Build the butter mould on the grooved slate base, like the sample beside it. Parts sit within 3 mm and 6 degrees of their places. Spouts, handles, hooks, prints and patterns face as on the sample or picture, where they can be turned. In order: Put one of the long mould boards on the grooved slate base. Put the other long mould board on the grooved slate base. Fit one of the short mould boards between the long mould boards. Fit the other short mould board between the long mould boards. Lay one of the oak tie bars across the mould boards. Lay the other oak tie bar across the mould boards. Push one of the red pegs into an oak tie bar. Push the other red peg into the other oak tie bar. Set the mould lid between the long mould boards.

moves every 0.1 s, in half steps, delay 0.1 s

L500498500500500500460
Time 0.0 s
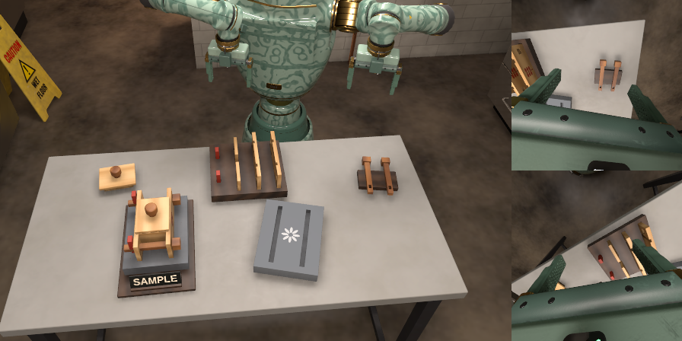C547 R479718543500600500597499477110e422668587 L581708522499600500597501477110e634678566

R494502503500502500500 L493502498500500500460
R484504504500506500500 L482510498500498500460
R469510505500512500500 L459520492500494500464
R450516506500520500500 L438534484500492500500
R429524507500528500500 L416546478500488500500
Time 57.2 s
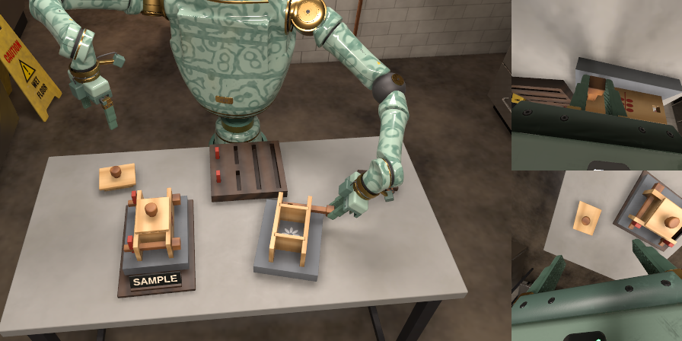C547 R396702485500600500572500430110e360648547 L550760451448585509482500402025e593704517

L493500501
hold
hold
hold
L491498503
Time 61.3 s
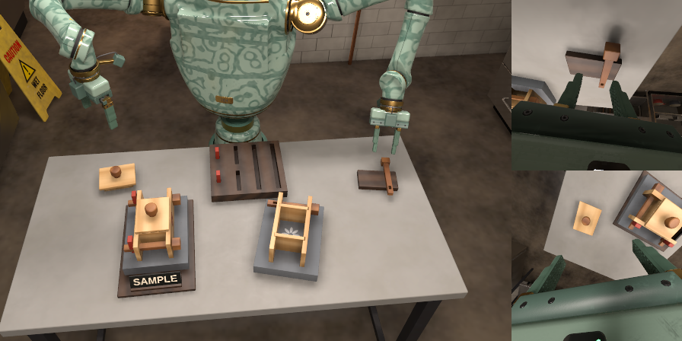C547 R396702486500600500572500430110e360648547 L599757507492584447599500486046e611645566

L510526507e507520493
L501514501
L499504501
L499500501500500500500
hold
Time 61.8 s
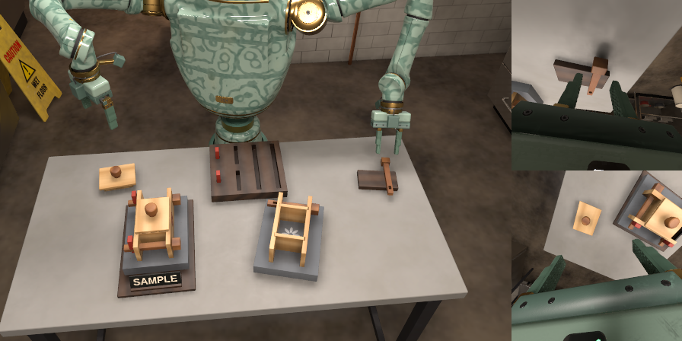C547 R396702485500600500572500430110e360648547 L602762509497585447600500493046e612649566

hold
hold
L500508500
L501518501
L503530500
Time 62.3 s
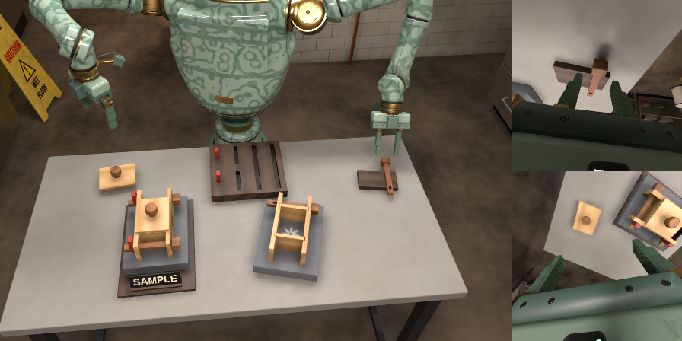C547 R396702485500600500572500430110e360648547 L602763509496585447600500493046e613650566

L501538499501500501500
L501534501
L500522503
L499510501
hold
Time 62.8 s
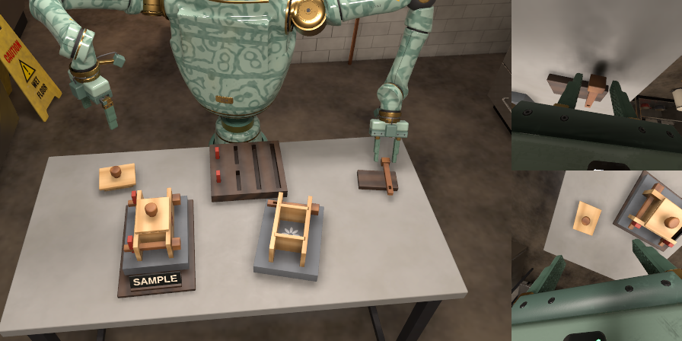C547 R396702485500600500572500430110e360648547 L602771509496585447600501493046e615657564

L501500501
L501500501501500499460
L500500500501500499460
L500498500500500500466
hold
hold
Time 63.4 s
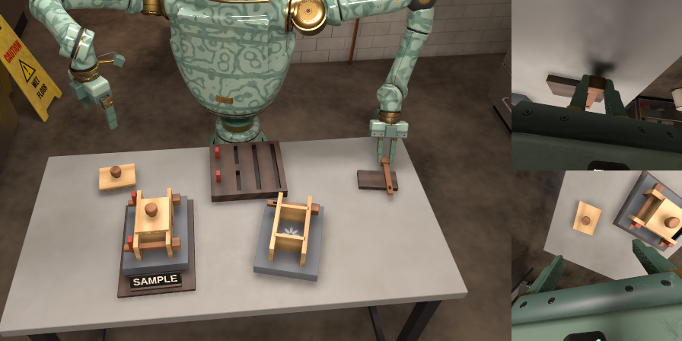C547 R396702485500600500572500430110e360648547 L602771509496585448600500493025e615657563

L499500501
hold
hold
hold
L500492500
L500484500
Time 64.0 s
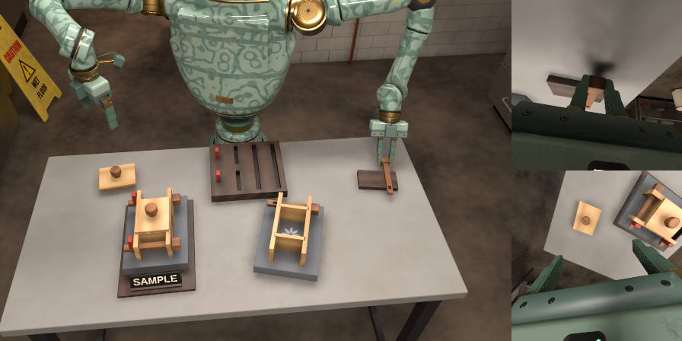C547 R396702485500600500572500430110e360648547 L602771509496585448600500493025e615657563

L500474500
L500468500
L500472500
L499480501
hold
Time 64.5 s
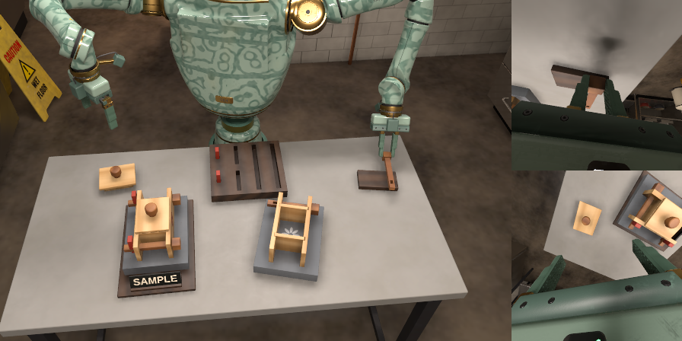C547 R396702485500600500572500430110e360648547 L602764509496585448600500493025e613651565

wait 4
L500500500
hold
hold
B500500499
B501503492
B502508479
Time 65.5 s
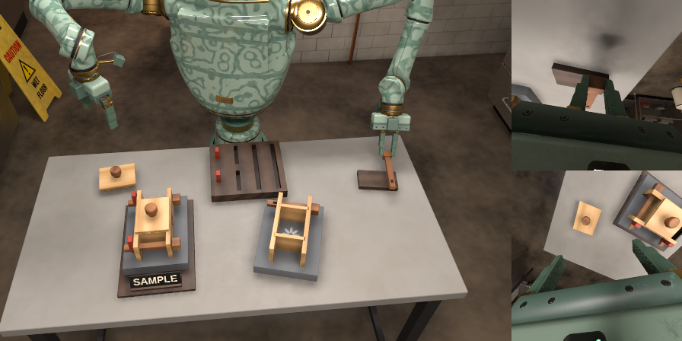C547 R396702485500600500572500430110e360648548 L602764509496585448600500493025e613651565

B503514464
B504519450
B505522440
B506524434
B506526431
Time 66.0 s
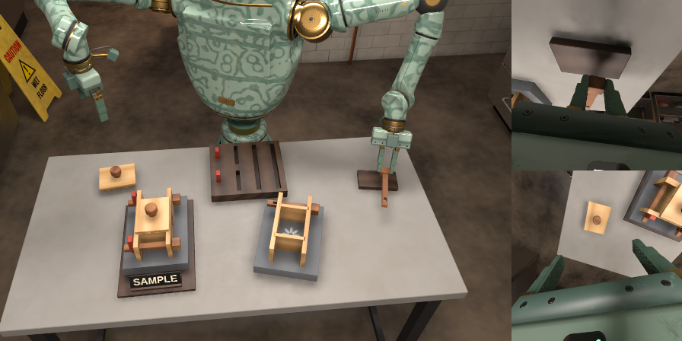C547 R389702496500600500560500420110e362648563 L596764488488585449598500478025e615651542

B506526431
B506524434
B505521442
B504517454
B503512467
